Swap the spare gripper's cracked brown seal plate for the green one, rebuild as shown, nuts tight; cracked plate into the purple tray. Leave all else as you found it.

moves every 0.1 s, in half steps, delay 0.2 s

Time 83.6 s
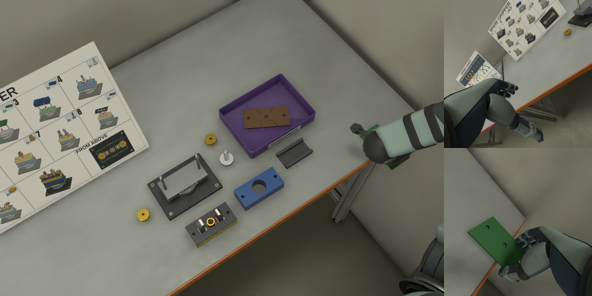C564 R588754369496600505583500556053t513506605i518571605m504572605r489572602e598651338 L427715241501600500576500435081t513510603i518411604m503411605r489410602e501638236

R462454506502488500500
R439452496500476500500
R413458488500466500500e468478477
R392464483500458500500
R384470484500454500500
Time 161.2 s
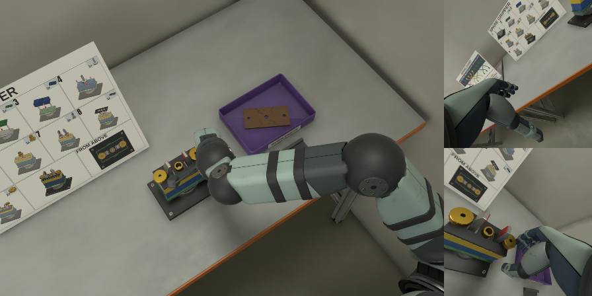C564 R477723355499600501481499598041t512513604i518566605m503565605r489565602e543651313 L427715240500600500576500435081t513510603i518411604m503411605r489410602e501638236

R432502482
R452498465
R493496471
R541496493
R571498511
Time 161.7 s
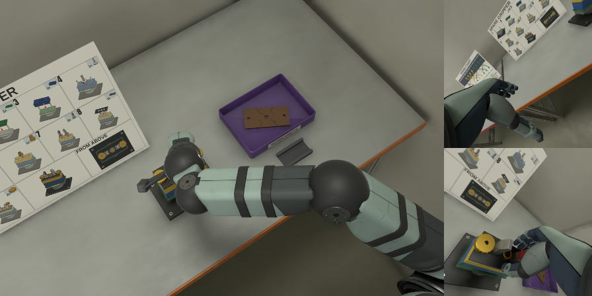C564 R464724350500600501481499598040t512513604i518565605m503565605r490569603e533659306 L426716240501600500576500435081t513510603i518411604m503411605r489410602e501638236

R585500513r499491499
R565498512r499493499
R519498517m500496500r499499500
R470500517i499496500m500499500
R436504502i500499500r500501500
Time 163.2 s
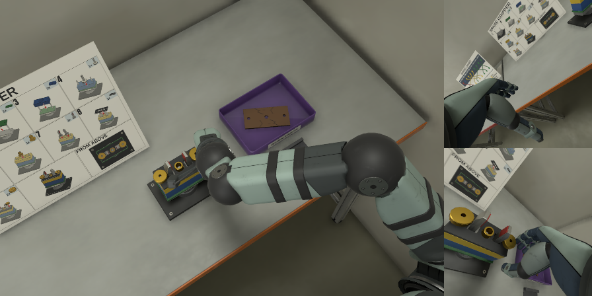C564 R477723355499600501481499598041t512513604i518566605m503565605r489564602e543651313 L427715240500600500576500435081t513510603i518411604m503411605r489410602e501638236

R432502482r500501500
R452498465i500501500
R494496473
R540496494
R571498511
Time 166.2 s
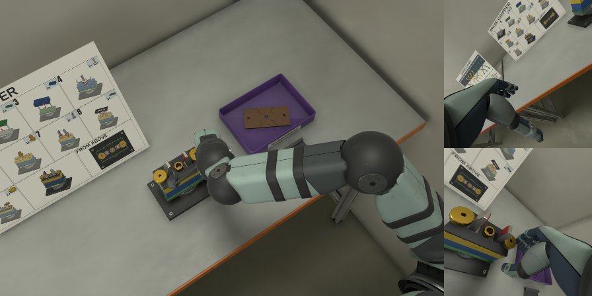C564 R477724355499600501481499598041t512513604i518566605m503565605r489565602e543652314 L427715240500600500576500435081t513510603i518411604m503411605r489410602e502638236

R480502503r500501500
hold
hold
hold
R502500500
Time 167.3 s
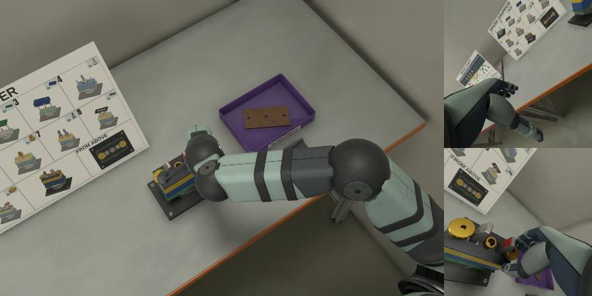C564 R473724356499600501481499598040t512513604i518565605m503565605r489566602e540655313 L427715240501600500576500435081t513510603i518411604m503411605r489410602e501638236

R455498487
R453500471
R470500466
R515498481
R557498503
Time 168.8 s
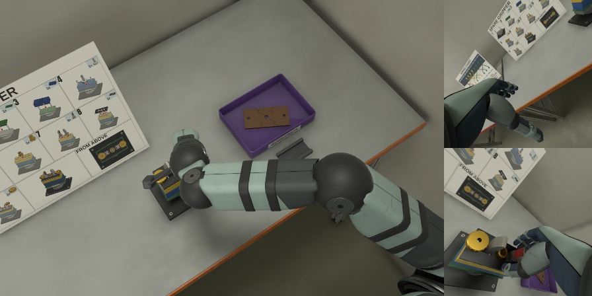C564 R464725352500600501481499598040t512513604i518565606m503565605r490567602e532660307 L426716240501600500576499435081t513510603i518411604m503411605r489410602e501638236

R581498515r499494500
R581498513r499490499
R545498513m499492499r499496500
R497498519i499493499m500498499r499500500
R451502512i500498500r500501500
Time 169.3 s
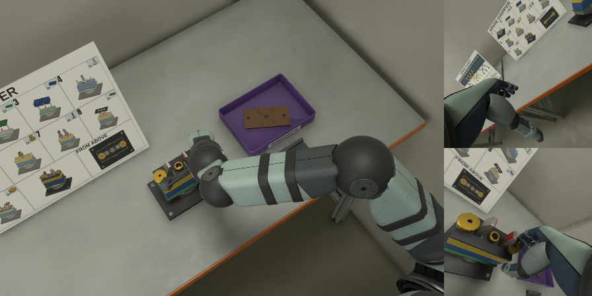C564 R477724353499600501481499598043t512513604i518569606m503566605r490565602e544652314 L427715241501600500576500435081t513510603i518411604m503411605r489410602e502638236

R426504494m500501500
R439502473
R470498464
R517494481
R559496503
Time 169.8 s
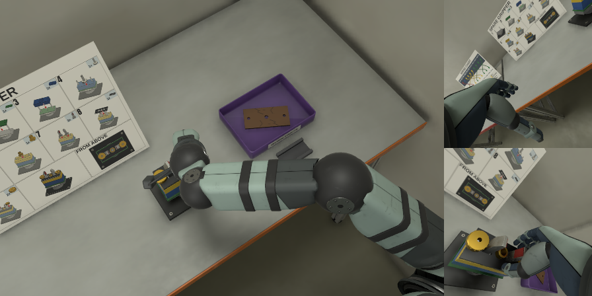C564 R464725352500600501481499598040t512513604i518565606m503566605r490567602e532660307 L426716240501600500576499435081t513510603i518411604m503411605r489410602e501638236

R581498515r499494500
R581498511r499490500
R545498513m499492499r499496500
R495498519i499492499m500497500r499500500
R451502512i500498499m500499500
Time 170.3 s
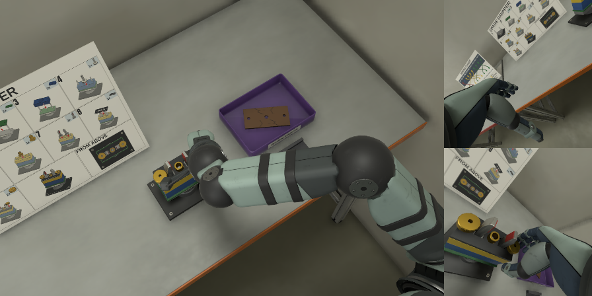C564 R477724353499600501481499598043t512513604i518569606m503567605r490565602e544652314 L427715241501600500576500435081t513510603i518411604m503411605r489410602e501638236

R428504493m500501500
R439502473i500501500
R470498464
R517496481
R559496505
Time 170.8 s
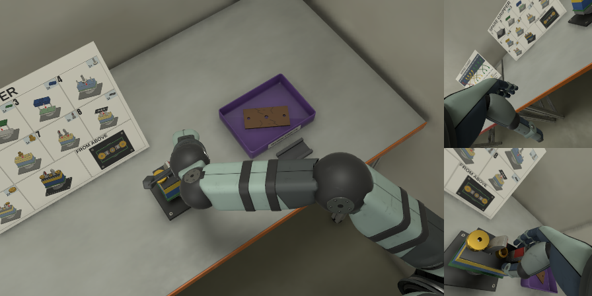C564 R464725352500600501481499598040t512513604i518565605m503566605r489567602e532660307 L426716240501600500576499435081t513510603i518411604m503411605r489410602e501638236

R581498515r499493499e556462546
R581498511r499490499
R545498513m499492499r500497500
R495496519i499493500m500497500
R451500512m500499500r500501500
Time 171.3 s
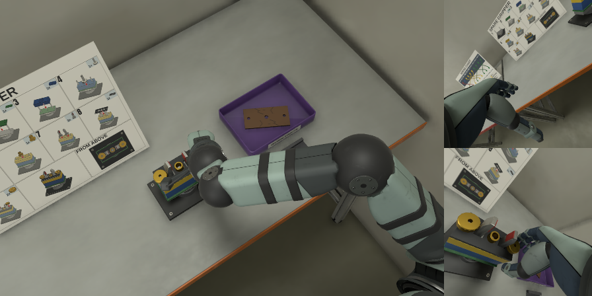C564 R477725353499600501481499598043t512513604i518569605m503567605r490565602e544652315 L427715241501600500576500435081t513510603i518411604m503411605r489410602e501638236

R428504493i500499500r500501500
R439502473i500501500
R468498465
R517494481
R559496503
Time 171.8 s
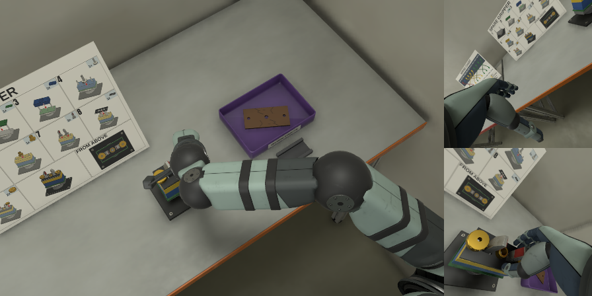C564 R464725352500600501481499598040t512513604i518565605m503565605r489567602e532661308 L426716240501600500576499435081t513510603i518411604m503411605r489410602e501638236

R583498515r499494500
R583500513r499489499
R547498517m499491499r499496500
R497496519i498492500m500497500r499500500
R451500510i499497500
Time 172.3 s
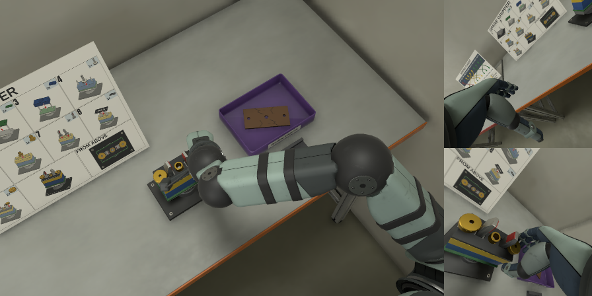C564 R477725353499600501481499598043t512513604i518570605m503566605r490565602e544652315 L427715241501600500576500435081t513510603i518411604m503411605r489410602e501638236

R428504493i500499500m500501500r500501500
R439502473i500501500
R470496464
R520494483
R559496503
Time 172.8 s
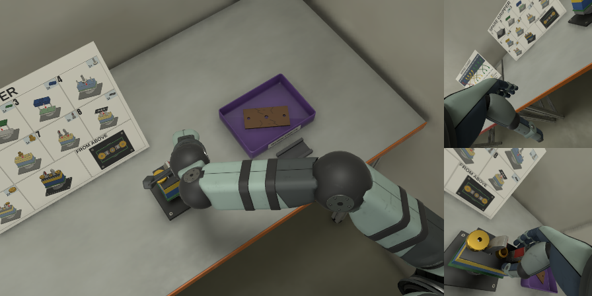C564 R464725352500600501481499598040t512513604i517565605m503566605r489567602e532661308 L426716240501600500576499435081t513510603i518411604m503411605r489410602e501638236

R581498513r499493500
R583500515r499489499
R549498516m498491499r499493499
R505496519i498492500m499496500r500499500
R478500516i500497500m500499500r500502500
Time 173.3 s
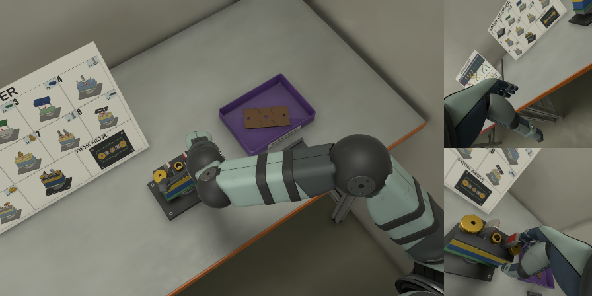C564 R477725353499600501480499598044t512513604i518570605m504567605r490565602e544652315 L426715241501600500576500435081t513510603i518411604m503411605r489410602e502638236

R473504506i500499500
R484502501r500501500
hold
R508496499
hold
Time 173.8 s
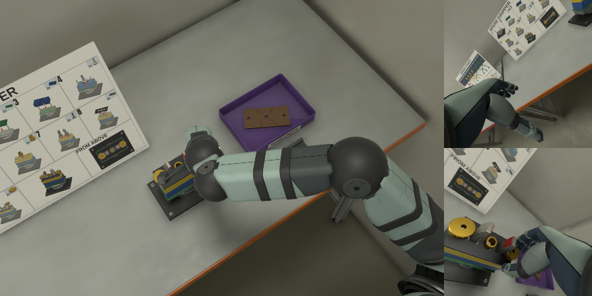C564 R472725356500600501481499598040t512513604i517565605m504565605r490566602e540656314 L426716240501600500576499435081t513510603i518411604m503411605r489410602e501638236

hold
hold
hold
hold
R504484499t500499500i500502500m500502500r500502500
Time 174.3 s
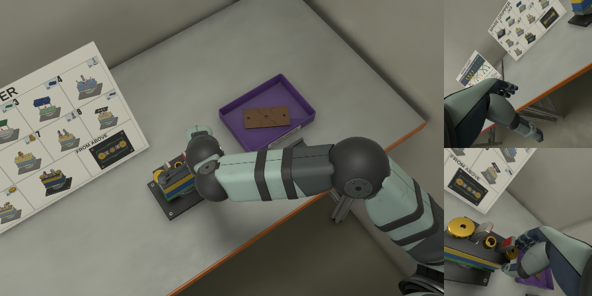C564 R473725356500600501481499598040t512513604i517565605m504565605r490566602e540655314 L426715240501600500576500435081t513510603i518411604m503411605r489410602e501638236

R504464499t500495500i500506500m500506500r500505500
R504442499t500492500i500509500m500509500r500508500
R507426495t500489500i500510500m500510500r500510500
R527430478t500489500i500511500m500511500r500511500
R548444460t500489500i500510500m500510500r500511500
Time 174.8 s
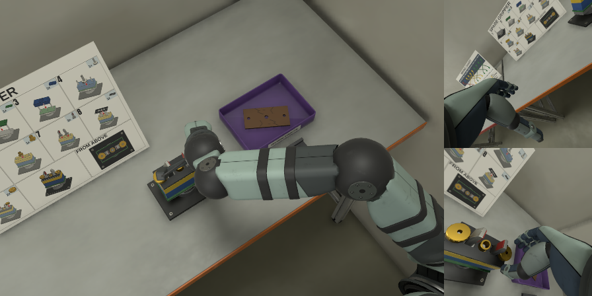C564 R473715356499600501481499598053t512507604i517572605m504573605r490573602e542652311 L427715240501600500576500435081t513510603i518411604m503411605r489410602e501638236

R561464448i500507500m500507500
R564478443e554464497
R552488455
R532494473
R516498487
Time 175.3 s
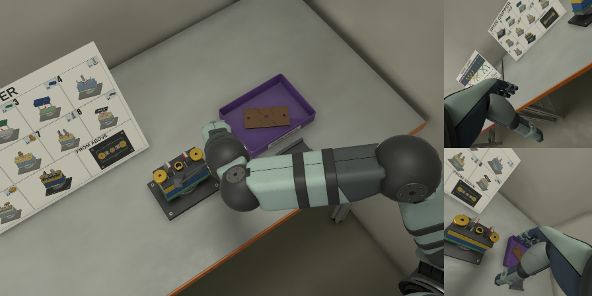C564 R486704343499600501481499598078t512494604i517585605m504584605r490585602e556641308 L427715240501600500576500435081t513510603i518411604m503411605r489410602e501638236

hold
hold
hold
hold
hold
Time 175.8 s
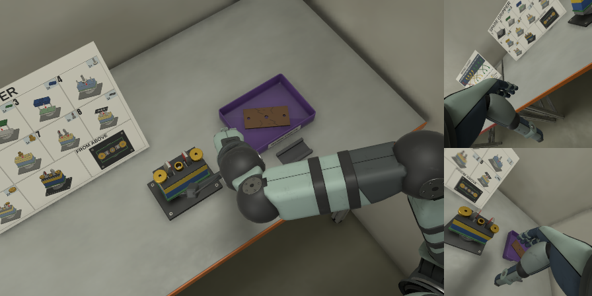C564 R489704341499600501481499598078t512494604i517585605m504584605r490585602e558640308 L426715240501600500576500435081t513510603i518411604m503411605r489410602e501638236

hold
hold
hold
hold
hold
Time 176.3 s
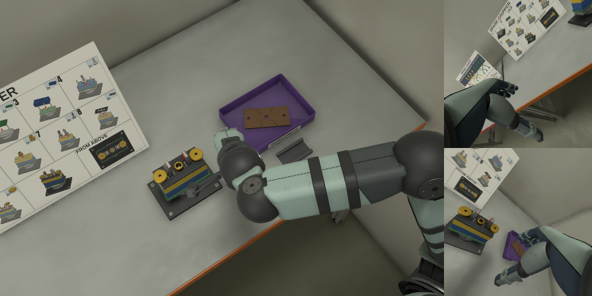C564 R489704341499600501481499598078t512494604i517585605m504584605r490585602e557640308 L427715240501600500576500435081t513510603i518411604m503411605r489410602e501638236

done
